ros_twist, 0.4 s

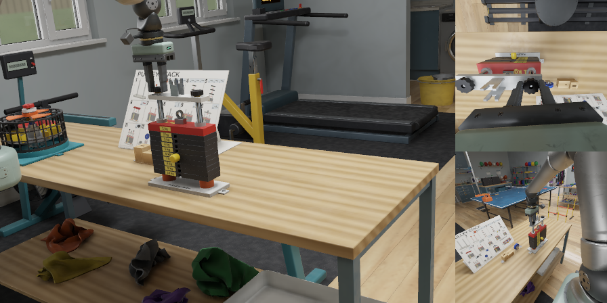R 486 -235 1061, 0 0 -100, -11 99 0, 33. Base. Camera -536 -1310 1294, 74 61 -28, 61 -78 -9

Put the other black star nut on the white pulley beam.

twist: {linear: {x: 0.000, y: 0.000, z: 0.000}, angular: {x: 0.00, y: 0.00, z: -2.19}}
gripper: {position: 0.000}
cmd_vel: {linear: {x: 0.000, y: 0.000}, angular: {z: 0.000}}
